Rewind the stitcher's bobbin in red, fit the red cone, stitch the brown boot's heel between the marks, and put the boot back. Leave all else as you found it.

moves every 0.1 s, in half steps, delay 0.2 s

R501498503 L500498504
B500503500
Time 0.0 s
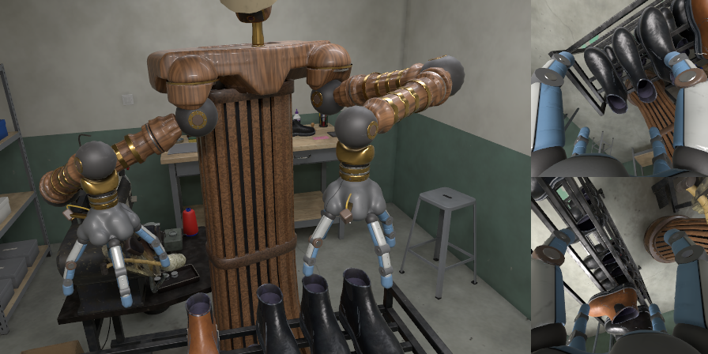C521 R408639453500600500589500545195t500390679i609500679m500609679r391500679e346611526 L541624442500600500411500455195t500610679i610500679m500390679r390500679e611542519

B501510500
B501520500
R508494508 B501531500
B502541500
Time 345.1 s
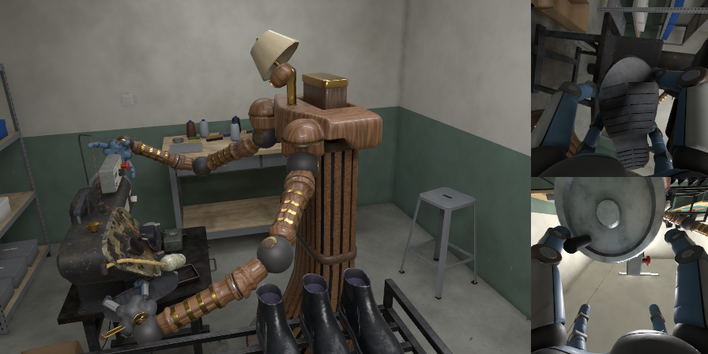C521 R324642683512501401570429508195t500385676i610500679m500610679r390500679e408685776 L376727536451532581423440477096t500578678i539493678m503462678r426511678e502664512

R544474510 L510496508t502465495
R527488507t500507503 Lt502465495
Lt502465495
R504500502 Lt502465495m480541476
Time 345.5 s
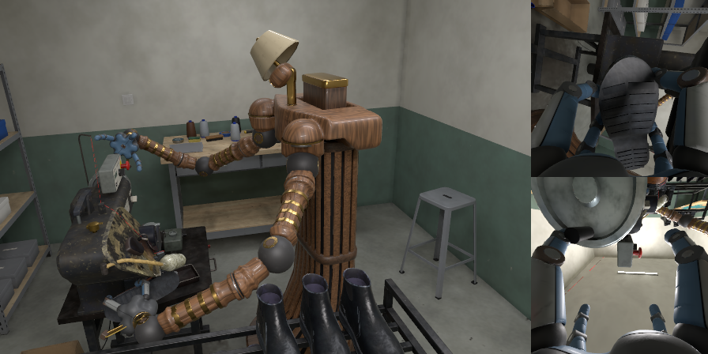C521 R332635684511501401571430507195t500391679i610500679m500610679r390500679e411686780 L376727536451532581423440477096t500578678i539493678m503462678r426511678e503664511

R504500502t500502501 Lt502465495
R504500502 L507496505t502465495
Rt500501500 Lt502465495
R510500502t500501500 Lt502465495
R544502510t500501500e521518513 Lt502465495
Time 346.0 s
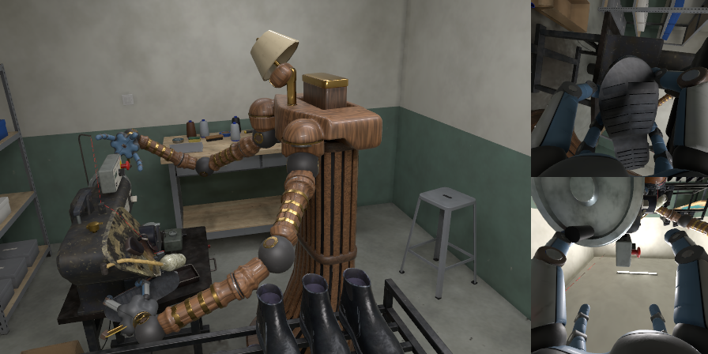C521 R332635684512501401571430508195t500393680i610500679m500610679r390500679e411687780 L376727537451532581423440477096t500577678i539493678m503462678r426511678e503664511

R579508518t500501500e544540525 L505498504498502499500t502465495
R593528522t500501500e556560521 Lt502465495m480541475r539465490
R581554519t500499500e562568508 Lt502465495
R556578512e556566495 Lt502465495
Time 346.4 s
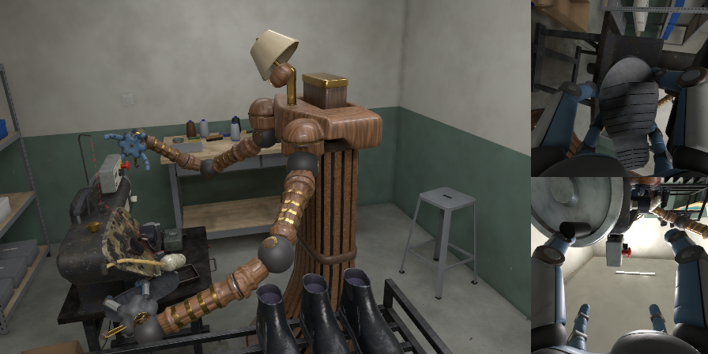C521 R343636686511501401571430508195t500392679i610500679m500610679r390500679e416691783 L376727537452532581423441477096t500577678i539493678m503462678r426511678e503664511

R529592508e546556484 Lt502465495
R497596501t500498499e526540479 Lt502465495
R471590497t500497499e504520476 Lt502465495
R444574489e476496475 Lt502465495m479541475
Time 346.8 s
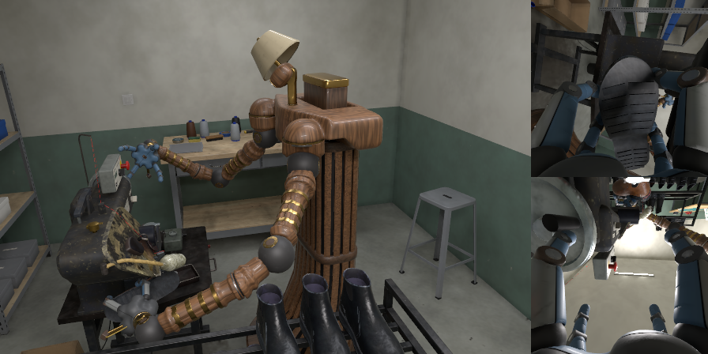C521 R353653688511500401571430508195t500393680i610500679m500610679r390500679e430706783 L376727537451532581423441477096t500577678i539493678m503462678r426511678e502664511

R424552485t500494498e454472476 Lt502465495
R412522483t500493497e434450477 Lt502465495
R409492484t500491497e426438475 Lt502465495
R419458486e424428479 Lt502465495
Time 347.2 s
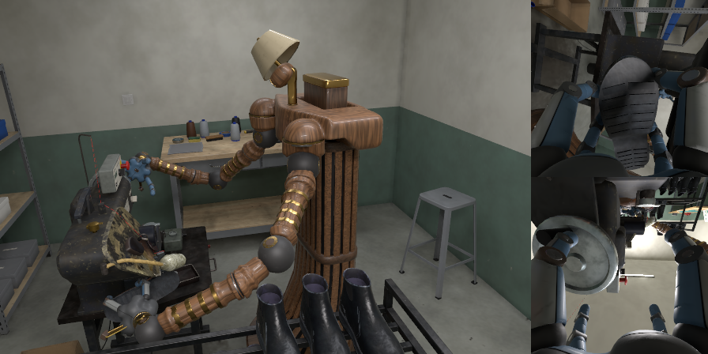C521 R339667686513500401570430509195t500394680i610500679m500610679r390500679e427707778 L376727537451532581423441477096t500577678i539493678m503462678r425511678e502664511

R434432487t500494498e432426482 Lt502465495
R459412494e448434489 Lt502465495
R486404498t500499499e464444498 Lt502465495
R507414503t500503501e481462505 L507494505t502465495
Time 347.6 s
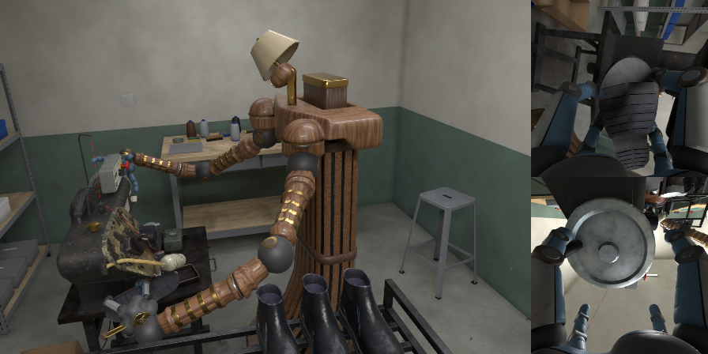C521 R322657682513500401569428509195t500386677i610500679m500610679r390500679e412693775 L376727537452532581423441477096t500577678i539493678m503462678r425511678e502664511

R524430506t500505502e492480508 L510494506t502465495
R536448508t500506503e502496512 L512496507497502501500t502465495
R543456511t500508503e505502513 L511494509t502465495
R546466510t500509503e510506513 Lt502465495m479541475
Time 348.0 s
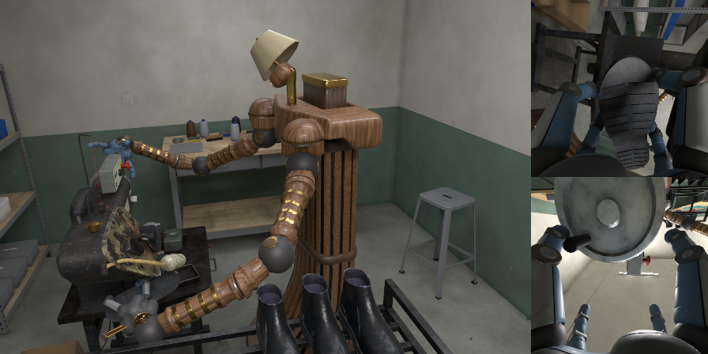C521 R324642683512501401570429508195t500383676i610500679m500610679r390500679e408684776 L376727537451532581423441477096t500577678i539493678m503462678r426511678e503663511

R542474509t500509503 L510494506t502465495
R527486507t500508503 Lt502465495m478541475
Rt500506503 L506496507497504501500t502465495
Lt502465495
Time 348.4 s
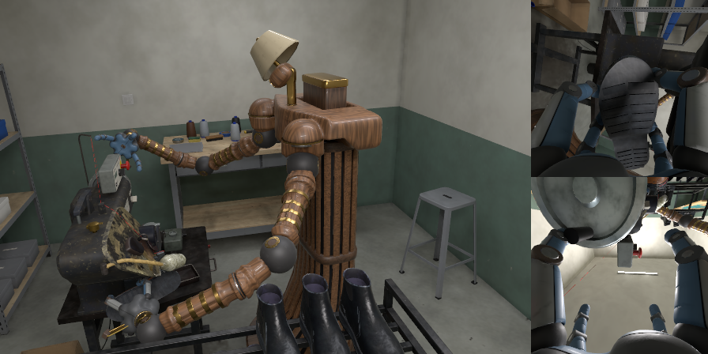C521 R332635684511501401571429508195t500390678i610500679m500610679r390500679e411686781 L377726537451532581423441477096t500577678i539493678m503462678r426511678e504663511

Lt502465495
Rt500502501 L507496505497502501500t502465495
Lt502465495
Rt500501500 Lt502465495
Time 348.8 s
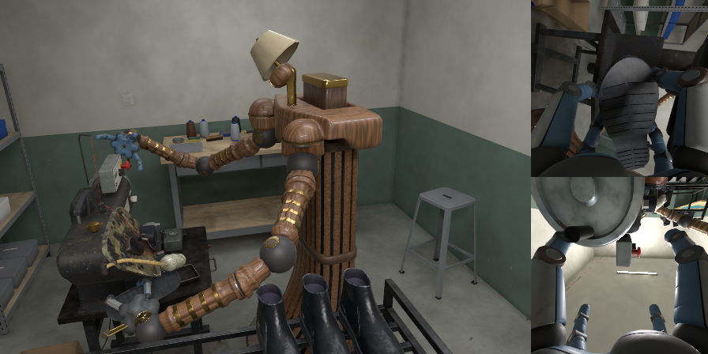C521 R332635685512501401571430508195t500393680i610500679m500610679r390500679e411686781 L377726537452532581423440478096t500577678i539493678m503462678r425511678e504663511

R512500503t500501500 Lt502465495
R544502508 Lt502465495
R580508516t500501500e542542520 L505498504t502465495
R592530519e558558522 Lt502465495
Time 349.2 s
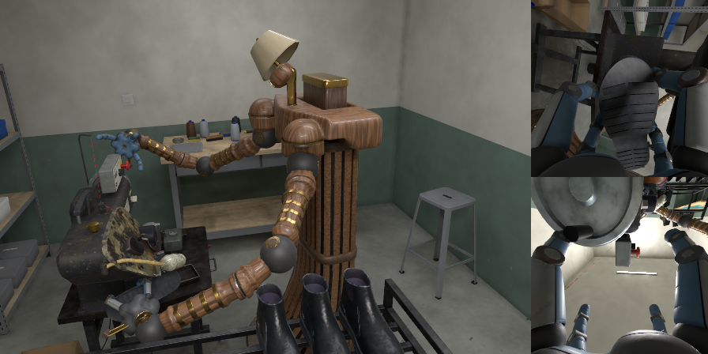C521 R333635685512501401571430508195t500391679i610500679m500610679r390500679e411687781 L377726537451532581423440478096t500577678i539493678m502462678r425511678e504663511

R581554519e561568510 Lt502465495
R555576514t500499500e554566495 Lt502465495
R529592508e546558484 Lt502465495
R499596502t500497499e526540479 Lt502465495
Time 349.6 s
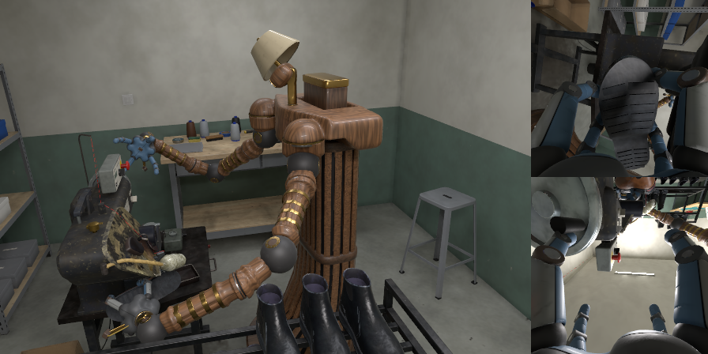C521 R351643688511500401571430508195t500393680i610500679m500610679r390500679e424699785 L377727537451532581423440477096t500577678i539493678m502462678r425512678e504664511

R471590497e504520476 Lt502465495
R444572489t500495498e476494475 Lt502465495
R424550485e452472475 Lt502465495
R412520483t500493498e434452477 Lt502465495
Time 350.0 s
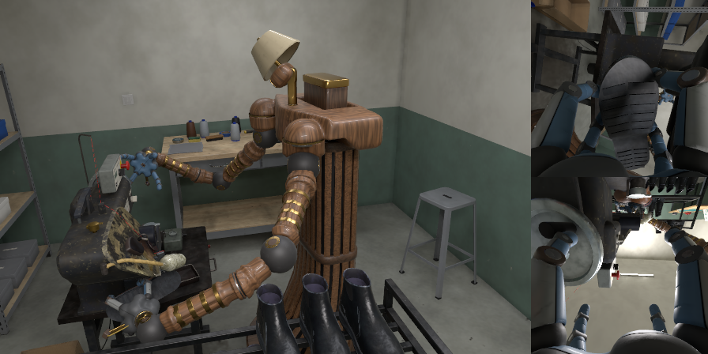C521 R348662687512500401571430509195t500395680i610500679m500610679r390500679e431709781 L377727537451532581423440477096t500577678i539493678m502462678r425512678e504664511

R409492484t500492497e426438475 Lt502465495
R419458486t500493498e427428478 Lt502465495
R434432487e434426481 L505496504497502501500t502465495m478541474
R459410494t500497499e447432491 Lt502465495
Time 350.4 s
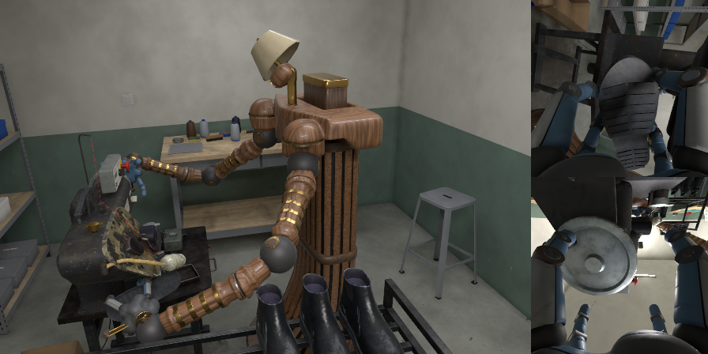C521 R329665684513500401570429509195t500391679i610500679m500610679r390500679e419700776 L377727537452532581423440478096t500577678i539493678m502462678r425512678e504664511

R486404498e463444500 Lt502465495
R508414501t500502500e481464505 L507496505t502465495
R524432506t500505502e492480508 L510496506t502465495
R536448508t500506502e502494512 Lt502465495
